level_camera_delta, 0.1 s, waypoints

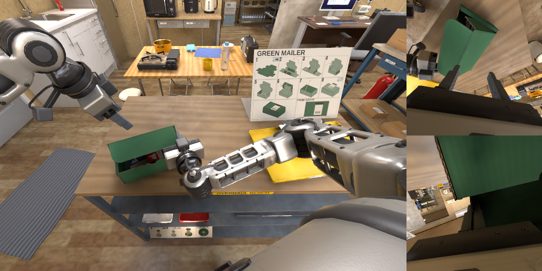R -94 389 365, -39 16 91, -92 -2 -39, 2. L -221 275 329, 16 93 34, -62 -17 77, 64. Base. Head -24 47. Camera 1337, 0 73 68, 100 0 0

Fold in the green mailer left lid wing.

R501501501499500500498 L520512487452527512500 B500500500 E502500
